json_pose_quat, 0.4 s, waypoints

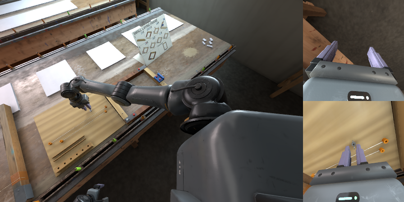R 660 -366 845, 0 0 -100, -89 -46 0, 20. L 463 128 693, 0 0 -100, 0 100 0, 94. Base. Head -83 60. Camera 168 -66 1564, 6 -49 -87, -99 -12 0
{"right": {"position": [0.660, -0.366, 0.845], "rotation": [0.000, -0.854, 0.520, 0.003], "gripper": 0.020}, "left": {"position": [0.463, 0.128, 0.693], "rotation": [0.000, 0.000, 1.000, 0.000], "gripper": 0.094}, "base": [0.000, 0.000, 0.000], "head": [-1.451, 1.052]}

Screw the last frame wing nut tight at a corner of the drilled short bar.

{"right": {"position": [0.660, -0.365, 0.818], "rotation": [0.000, -0.854, 0.520, 0.001]}}
